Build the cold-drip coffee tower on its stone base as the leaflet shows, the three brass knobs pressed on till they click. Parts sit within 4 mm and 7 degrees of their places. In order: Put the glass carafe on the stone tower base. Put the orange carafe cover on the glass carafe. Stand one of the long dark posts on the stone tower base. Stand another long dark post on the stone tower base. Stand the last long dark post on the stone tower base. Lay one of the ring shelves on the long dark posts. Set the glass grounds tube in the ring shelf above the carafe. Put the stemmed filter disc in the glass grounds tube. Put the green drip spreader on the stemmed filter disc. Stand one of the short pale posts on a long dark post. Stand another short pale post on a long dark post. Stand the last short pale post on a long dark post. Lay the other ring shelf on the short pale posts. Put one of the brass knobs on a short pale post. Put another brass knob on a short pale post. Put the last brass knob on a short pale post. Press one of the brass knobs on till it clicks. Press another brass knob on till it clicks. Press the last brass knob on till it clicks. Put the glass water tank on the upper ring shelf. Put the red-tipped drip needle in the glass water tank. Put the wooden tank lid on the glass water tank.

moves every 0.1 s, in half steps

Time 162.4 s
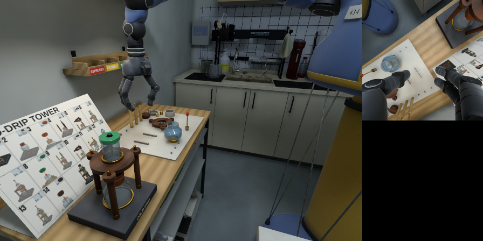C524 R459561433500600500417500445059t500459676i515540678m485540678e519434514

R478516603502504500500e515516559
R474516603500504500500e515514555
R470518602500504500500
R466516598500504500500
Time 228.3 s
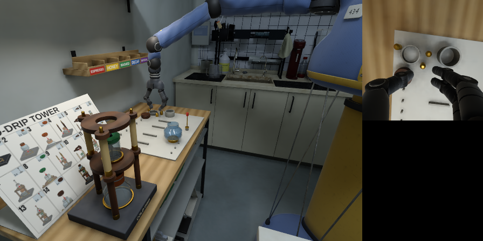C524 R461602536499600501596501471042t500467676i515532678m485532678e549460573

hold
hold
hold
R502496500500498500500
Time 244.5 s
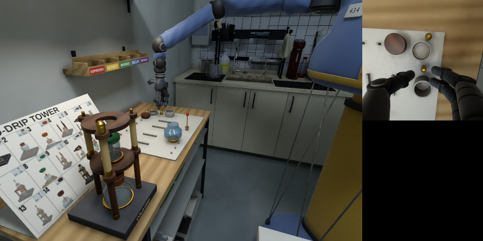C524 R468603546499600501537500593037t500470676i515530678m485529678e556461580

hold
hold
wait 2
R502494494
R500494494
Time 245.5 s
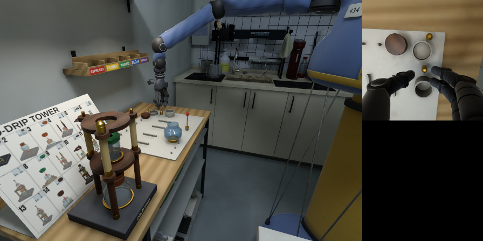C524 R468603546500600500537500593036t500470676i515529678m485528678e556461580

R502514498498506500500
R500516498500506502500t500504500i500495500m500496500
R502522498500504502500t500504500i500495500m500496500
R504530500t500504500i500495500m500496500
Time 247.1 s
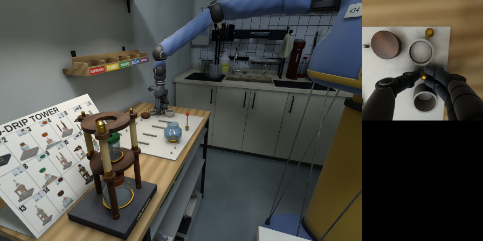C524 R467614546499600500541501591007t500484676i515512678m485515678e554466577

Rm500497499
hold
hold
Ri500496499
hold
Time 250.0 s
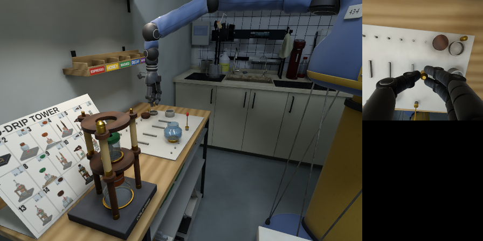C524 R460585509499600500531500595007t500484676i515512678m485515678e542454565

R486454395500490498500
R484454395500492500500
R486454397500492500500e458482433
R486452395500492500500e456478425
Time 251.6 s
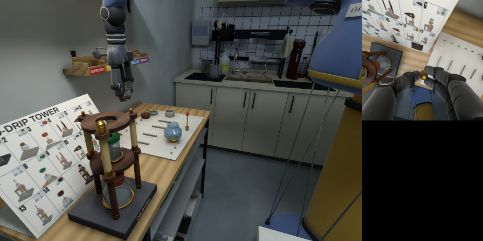C524 R444549422500600501506499600006t500485676i515512678m485515678e516432498

R488454395500492500500e492486389
R486454395500492500500e501468378
R486454395500490500500e505472374
R486452395502490502500
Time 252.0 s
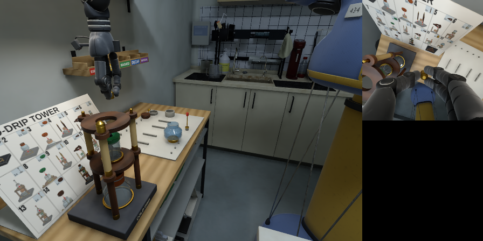C524 R441540400500600501499499600006t500484676i515512678m485515678e516425474

R486454397502492502500
R486454397500492502500
R486454397500492502500t500506498i500496499
R488460401500492502500
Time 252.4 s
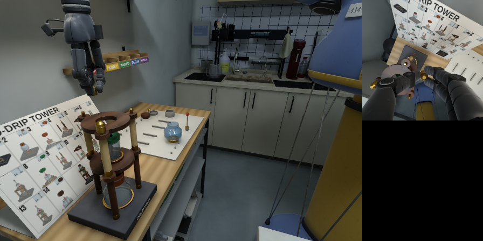C524 R437531379500600501493499600006t500485676i515512678m485515678e519424449

R491490421500492500500
R495522446
R499536476500498502500
R500528494
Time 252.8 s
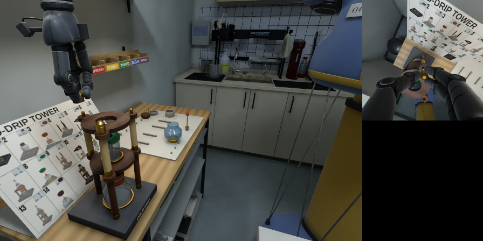C524 R435532366500600502489499599006t500485676i515512678m485515678e522430433

R504516504
hold
hold
hold
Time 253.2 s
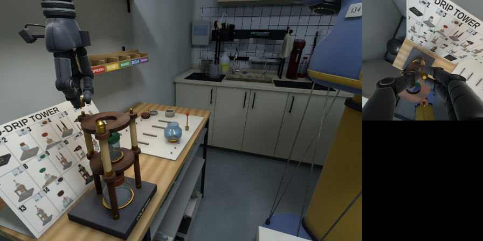C524 R435535367499600501489499599006t500485676i515512678m485515678e522431434

hold
hold
hold
hold
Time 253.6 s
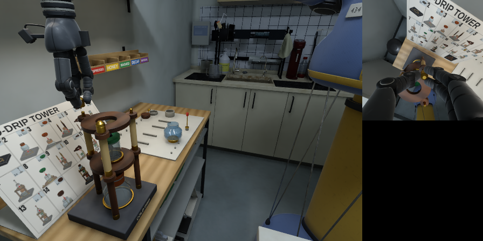C524 R435535366499600501489499599006t500485676i515512678m485515678e522431434

hold
R506498500
R506498500502500500500
R506498500
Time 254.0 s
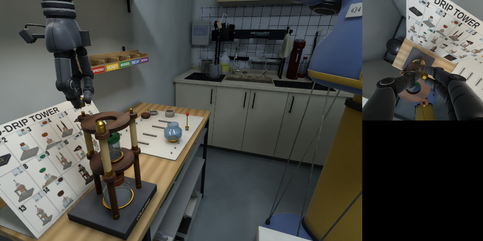C524 R435535367499600502489498599006t500485676i515512678m485515678e522431434

hold
hold
R506504500
R506510500498500502500
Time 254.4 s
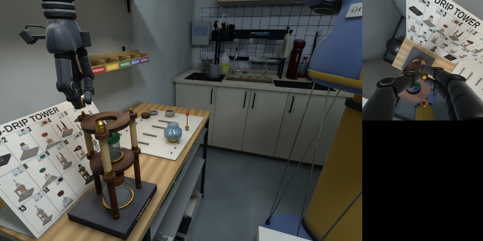C524 R435536367499600502489498599006t500485676i515512678m485515678e522431434

R506516500
R506516500
R506520498
R504518498
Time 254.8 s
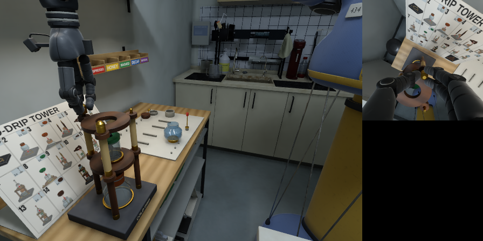C524 R435540367499600501489499599006t500485676i515512678m485515678e521433436

R504512498
hold
hold
Rt500504498i500496498m500497499
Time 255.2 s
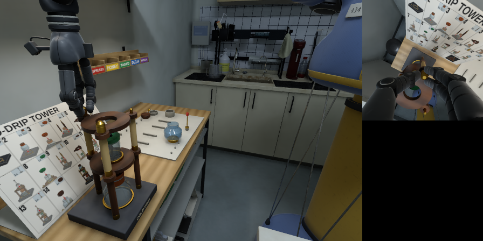C524 R435541366499600501489499599006t500485676i515512678m485515678e521434436

Rt500501500i500499500m500499500
Rt500499500i500501500m500501500
Rt500498500i500503500m500502500
Rt500497500i500504500m500504500
Rt500496500i500505500m500505500
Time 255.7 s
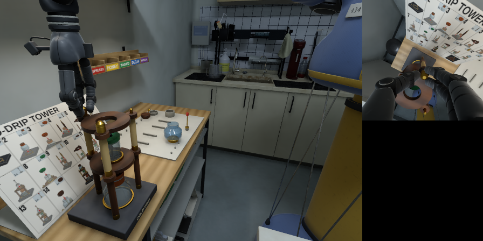C524 R435541366499600501489499599010t500483677i515514678m485516678e521434436

Rt500488500i500515500m500513500
Rt500486500i500516500m500514500
Rt500488500m500510500
hold
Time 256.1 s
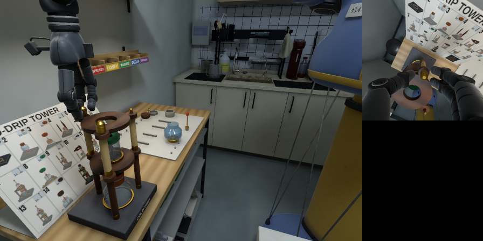C524 R435541366499600501489499599038t500469677i515530678m485530678e520434436

hold
Rm500501500
R504496500
R504490500
R504480500
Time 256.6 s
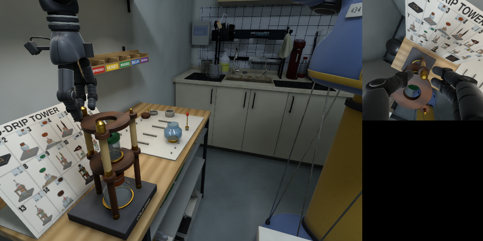C524 R435541367499600501489499599043t500467677i515532679m485532678e521434436

R506452506
R509432519500502500500
R515446553500504500500
R523484583502506500500
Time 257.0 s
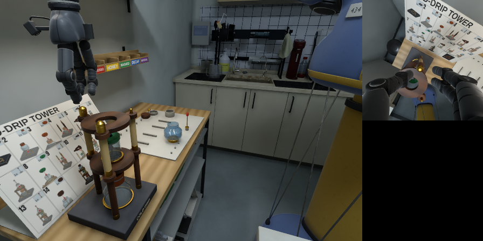C524 R436531371498600501490499600043t500467677i515532679m485532678e520426443

R524514602500508502500
R522532601500508502500
R520536601500508500500
R522536597502506500500
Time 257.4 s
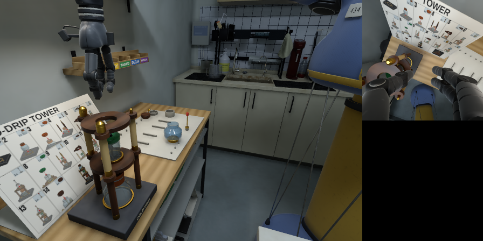C524 R441536393497600501496498600043t500467677i515532679m485532678e517424469

R520534597502506500500
R520534597500508502500
R518534599500508502500
R518536601500508500500
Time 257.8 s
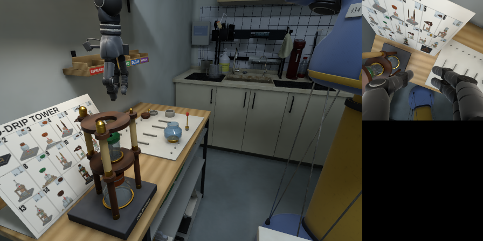C524 R444543411495600502501498600043t500467677i515532679m485532678e517426491

R514536601502508500500e506518576
R514536599502508502500e510514577
R514534599502506502500
R512534599500506502500
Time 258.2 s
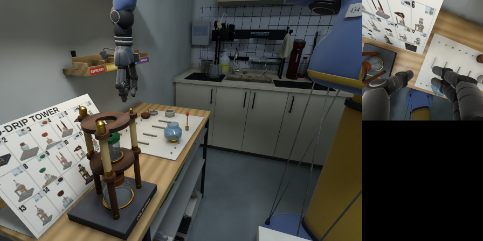C524 R447551433494600503506497600043t500467677i515532679m485532678e519428510

R510534601500508500500
R510536603502508500500
R510536601502508502500
R508534599502508502500
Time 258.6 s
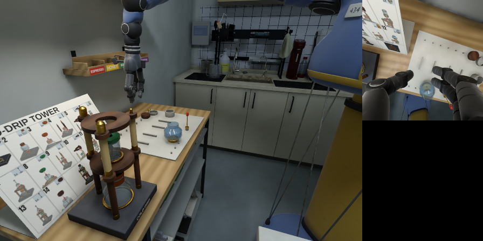C524 R449561457494600504512497599043t500467677i515532679m485532678e523433526

R506534601500508502500
R506534601502506502500e524520564
R506534601502506502500e523524557
R502532598502508502500e526544566
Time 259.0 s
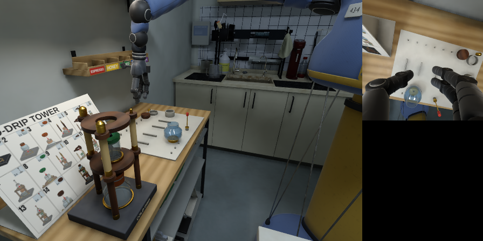C524 R450568478493600505517497598043t500467677i515532679m485532678e529436541

R502536600502508502500e528554568
R502538602502508502500e527544558
R500534600502508502500e525528548
R498534598502508502500e526524544
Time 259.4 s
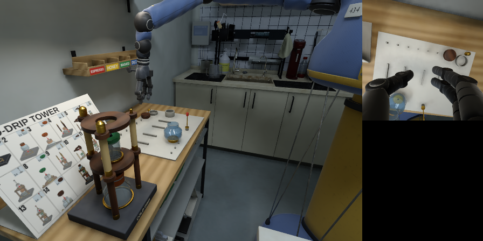C524 R450577500492600506523496597043t500467677i515532679m485532678e535445554

R496532598502508504500e524524539
R498534600502508502500e528538544
R496534600500506502500e528550544
R496536602502506502500e526548540
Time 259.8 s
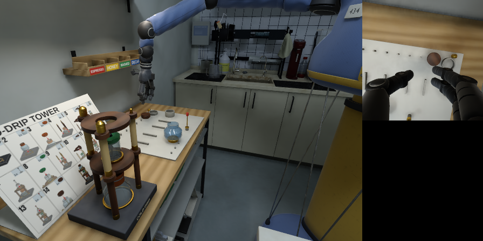C524 R449585521491599506528496596043t500467677i515532679m485532678e542451563

R494534602502508504500e522534531
R492534598502508504500e517526523
R492536598502508502500e511530517
R490532596502508502500e505526510
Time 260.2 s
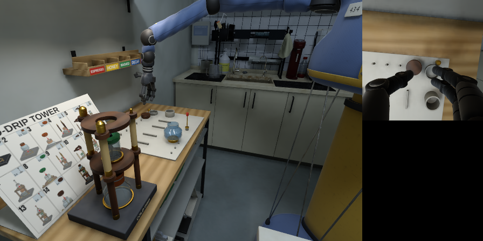C524 R447592540490599508533496594043t500467677i515532679m485532678e546456569

R493532586502506502500
R494528568502504504500
R498528540
R501524514
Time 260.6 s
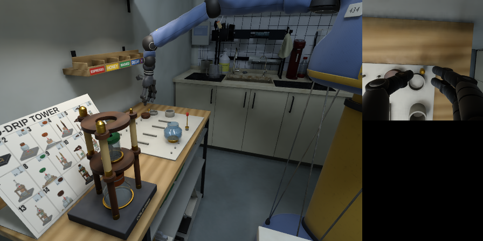C524 R445600558489599509537496593043t500467677i515532679m485532678e548461571

R502514498
hold
hold
hold
hold
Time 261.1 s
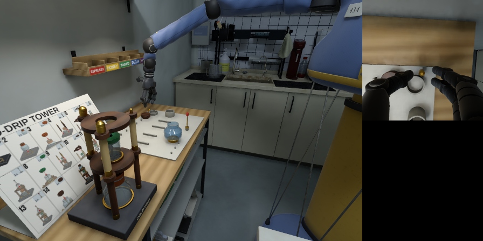C524 R445603558489599509537496593043t500467677i515532679m485532678e547462571

hold
hold
R500494496
hold
hold
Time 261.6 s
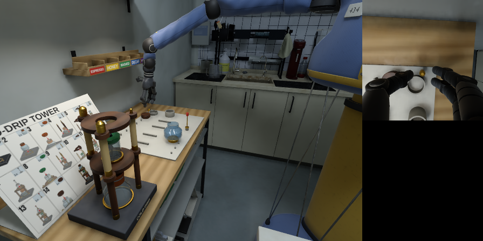C524 R445602557489599509537496593043t500467677i515532679m485532678e547462571

hold
R502508498t500505500i500494500m500496500
R502520500500502500500
R502532500t500505500i500494500m500496500
R502534500t500505500i500494499m500496500
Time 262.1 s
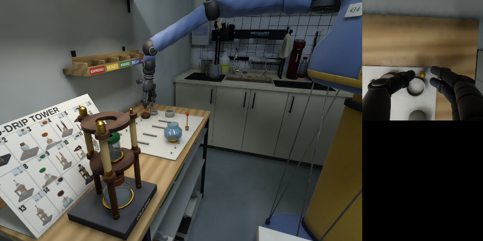C524 R444606558489599509537496593035t500471677i515527679m485529678e546464569

R504534498t500505500i500494499m500496500
R504530498t500505500i500494500m500496500
R504516498t500505500i500495500m500496500
R504504498t500505500i500496500m500496500
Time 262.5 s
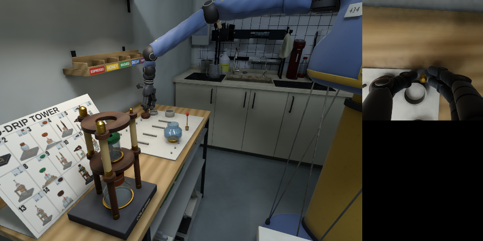C524 R445614558489599509537496593022t500477677i515520678m485524678e545468567

Rt500505500i500495500m500496500
Rt500505500i500495500m500496500
Rt500505500i500495500m500496500
Rt500505500i500495500m500496500
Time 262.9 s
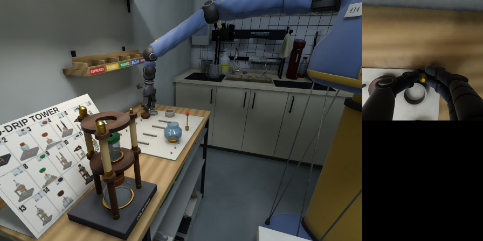C524 R445614558489599509537496593013t500482677i515516678m485520678e545468567

Rt500500499i500495500m500501500
Rt500499500i500495500
Ri500495500
Rt500502499i500499499m500498499
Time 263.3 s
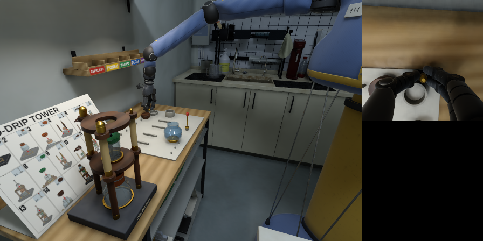C524 R444614558489599509537496593010t500483677i515510678m485520678e545468567

Rt500506498i500499499m500495499
Rt500507498i500498499m500494499
Ri500498499
hold
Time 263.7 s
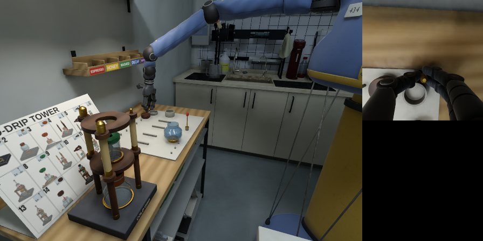C524 R444614558489599509537496593005t500486676i515507677m485520678e545468567

Ri500499499m500493498
hold
hold
R502480498
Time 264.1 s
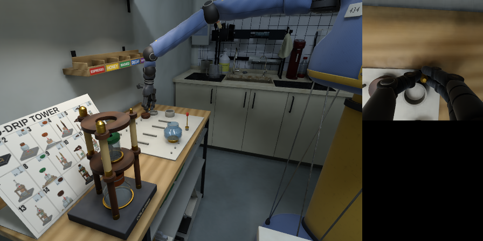C524 R444614558489599509537496593005t500486676i515506676m485520678e545468567

R502464496
R505452484
R506450472
R506458462
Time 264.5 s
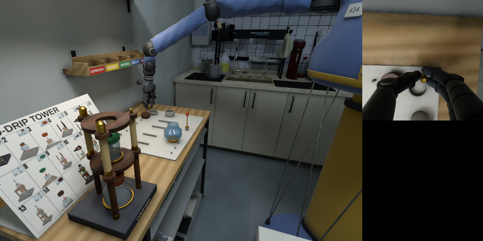C524 R445606555489599509537496593005t500486676i515506676m485520678e546464570

R506472462
R504486474
hold
hold
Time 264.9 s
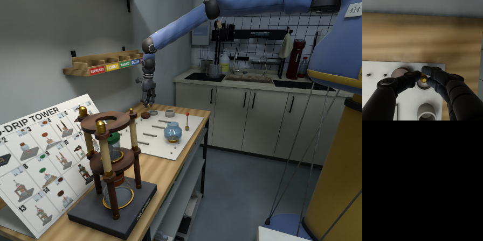C524 R445603550489599509537496593005t500486676i515506676m485520678e546462569

hold
hold
hold
R506480464
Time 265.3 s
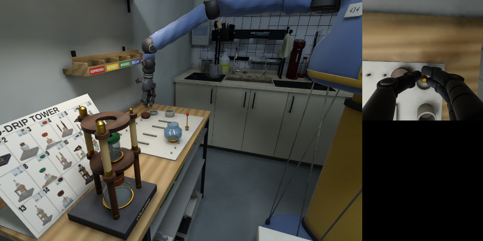C524 R445603550489599509537496593005t500486676i515506676m485520678e546462569

R510466430502500498500e479486475
R512454405e474480468
R514452399
R514450395
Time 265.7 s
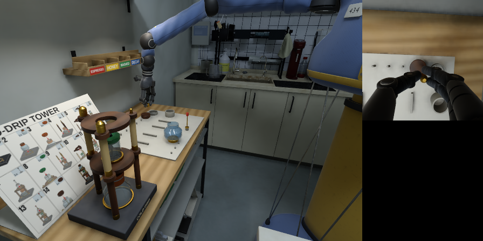C524 R447596536490599510537495593005t500486676i515506676m485520678e543458566

R514452395500500498500
R512452395e468480456
R512452395502500498500e467478452
R512450397e467482450
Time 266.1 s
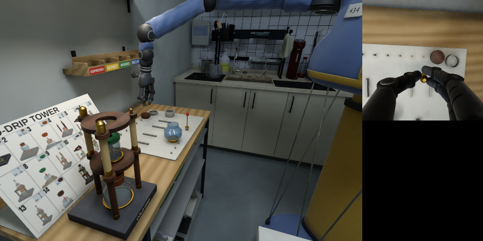C524 R449586511490599511537494593005t500486676i515506676m485520678e538453558

R514450393e467486448
R514454395500500498500e465484442
R514452397500500498500
R512450395500500498500
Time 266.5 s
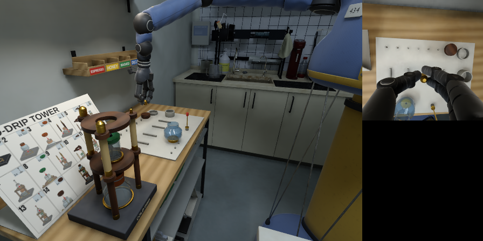C524 R451577492490599511537493593005t500486676i515506676m485520678e531448548

R514452395
R514452395502500498500
R514452395e467462418
R514450395e469450412
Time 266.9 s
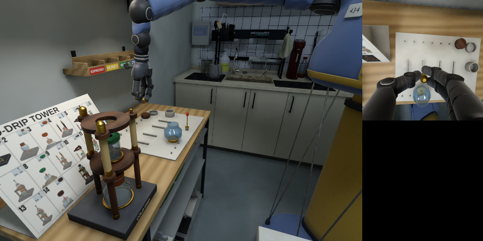C524 R453567467492599512537492592005t500486676i515506676m485520678e525442534

R512448395500500498500e473458414
R514452397m500492497e475474416
R514452397500500498500e479458409
R512452397e483454407
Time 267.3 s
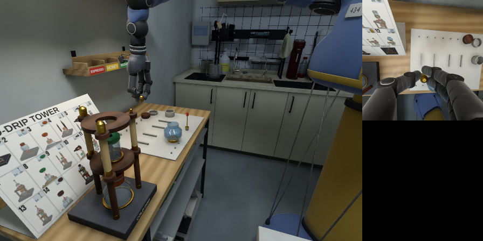C524 R456557446493599513537491592005t500486676i515506676m485519678e520432517

R512450395e485460405
R514452395502500498500e490458399
R514452395e494460397
R514450395e496472404
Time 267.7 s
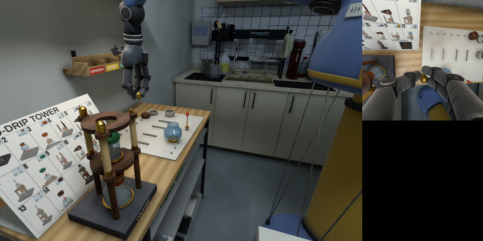C524 R457549426493599513537490592005t500486676i515506676m485519678e518422496

R514452397
R512450397e502472400
R514454397500500498500e510460390
R514452393
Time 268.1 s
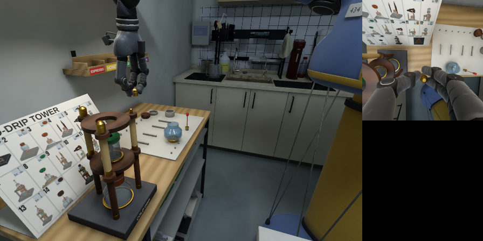C524 R460538402494599514537489592005t500486676i515506676m485519678e519414476

R514450393502500500500
R514452397e518482391
R514460401e526474389
R513488421500500500500e517496411
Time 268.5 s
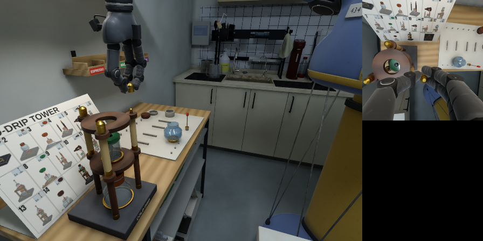C524 R462529380495599515537488592005t500486676i515506676m485519678e523409455

R509518446
R506534474
R502532492
R502516500
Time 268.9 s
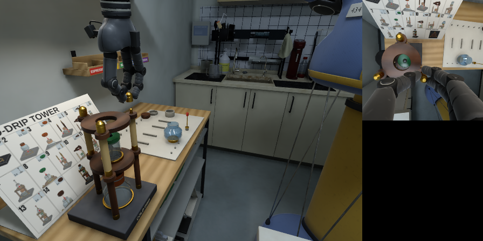C524 R462534373495599515537488592005t500486676i515506676m485519678e523412447

R504504500
hold
hold
hold
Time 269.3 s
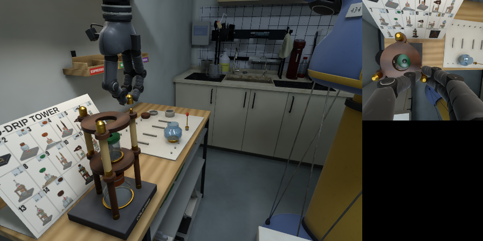C524 R463535373495599515537488592005t500486676i515506676m485519678e523413448

hold
hold
hold
hold
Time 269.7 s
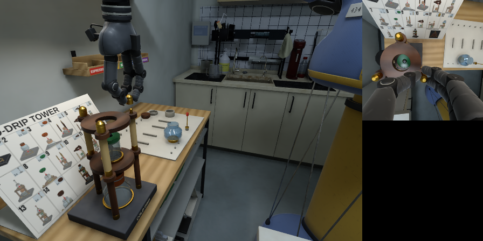C524 R462535373495599515537488592005t500486676i515506676m485519678e523413448

hold
R504498500
hold
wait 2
R506502498
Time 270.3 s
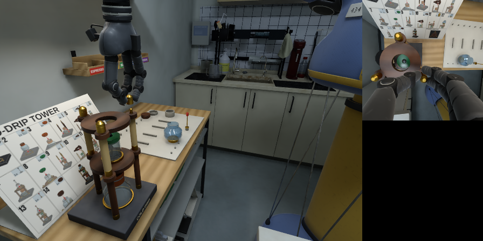C524 R462535373495599515537488592005t500486676i515506676m485519678e523413448

R508508498
R508514498500500502500
R504516498
R504520498
